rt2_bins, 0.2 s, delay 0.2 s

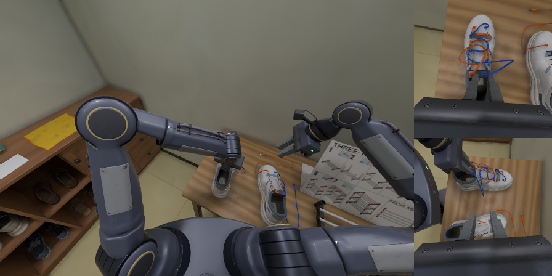R 363 -286 1109, 13 42 -90, 95 -30 0, 28. L 377 -99 980, 29 -11 -95, -38 -93 0, 18. Base. Head 0 49. Camera 51 -2 1538, 66 0 -75, 0 -100 0

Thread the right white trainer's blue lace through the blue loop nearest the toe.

0 128 128 128 128 128 128 190 136 152 145 135 139 122 214 128 128 128 128 128
